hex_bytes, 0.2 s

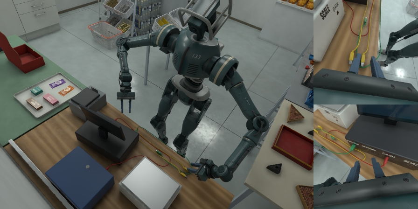R -97 961 807, 7 71 -70, -99 -1 -11, 34. L 297 1022 483, -55 70 45, 62 -1 78, 29. Base. Camera 1080, 7 74 67, 99 -10 0

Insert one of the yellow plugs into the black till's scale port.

800800800800800800B047AE7E383B7F47E97F8CFB800800800
